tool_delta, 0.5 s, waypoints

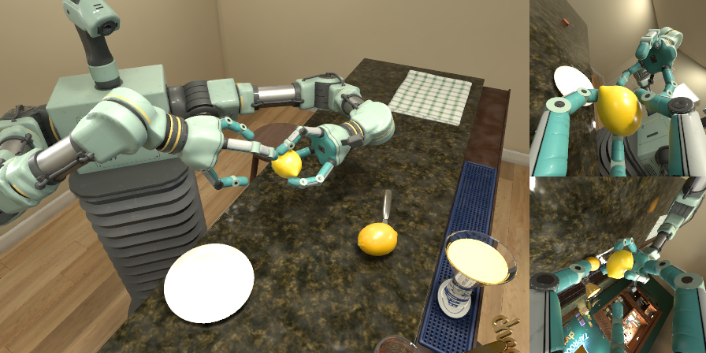R -36 391 508, 74 57 36, 45 -81 37, 85, tips 0 -51 147, 44 25 146, -44 25 146. L 24 436 535, -86 6 -51, -10 -99 6, 53, tips 0 35 146, 30 -17 146, -29 -17 146. Camera 1741, -2 65 76, 100 4 0

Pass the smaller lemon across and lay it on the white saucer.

R501500500500500500501t500500500i500500501m500500501 L498500503500500500485t500485495i482512493m516513493
